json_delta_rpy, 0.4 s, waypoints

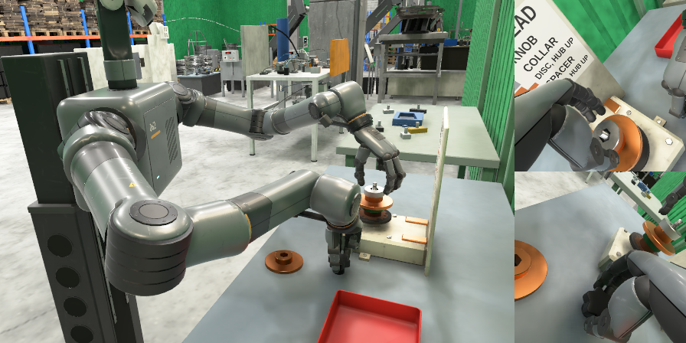R 526 -103 33, 1 1 -100, 36 93 1, 40, tips 16 18 123, 26 75 125, 6 73 125, -14 43 56. L 624 27 158, -1 -1 -100, -76 64 1, 54, tips 17 -12 124, 27 -82 125, 6 -82 124, -13 -40 67. Base. Camera 416 -822 501, -8 94 -34, 100 7 -4

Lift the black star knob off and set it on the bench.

{"right": {"rotation": {"roll": 0.0, "pitch": 0.0, "yaw": -0.2}, "grip": 0.49, "thumb": {"thumb_x": -0.2, "thumb_y": -4.7, "thumb_z": 0.1}, "index": {"index_x": 0.6, "index_y": 4.8, "index_z": 0.0}, "middle": {"middle_x": 0.0, "middle_y": 4.9, "middle_z": 0.0}, "ring": {"ring_x": 0.2, "ring_y": -0.4, "ring_z": 0.4}}, "left": {"position": {"x": 1.8, "y": 2.1, "z": -10.0}, "rotation": {"roll": 0.0, "pitch": -0.2, "yaw": 0.3}, "grip": 0.43, "thumb": {"thumb_x": 0.0, "thumb_y": -6.5, "thumb_z": 0.0}, "index": {"index_x": -0.2, "index_y": 7.6, "index_z": 0.0}, "middle": {"middle_x": 0.0, "middle_y": 7.8, "middle_z": 0.0}, "ring": {"ring_x": 0.1, "ring_y": 0.0, "ring_z": -0.7}}, "base": {"forward": -0.1, "left": 0.0, "turn_left": 0.0}}
